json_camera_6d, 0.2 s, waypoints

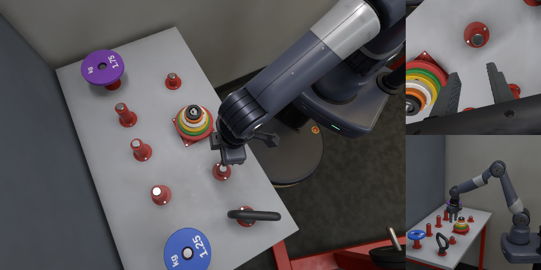R 55 47 606, -7 37 92, 13 92 -36, 37. Base. Camera 1558, 3 -36 -93
{"arm": {"position": [0.055, 0.047, 0.606], "rotation": [0.990, -0.092, 0.109, 0.126, 0.923, -0.365], "gripper": 0.037}, "base": [0.000, 0.000, 0.000]}

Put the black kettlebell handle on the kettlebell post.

{"arm": {"position": [0.085, 0.094, 0.589], "rotation": [0.990, -0.089, 0.105, 0.122, 0.921, -0.370], "gripper": 0.037}, "base": [0.001, 0.000, 0.000]}
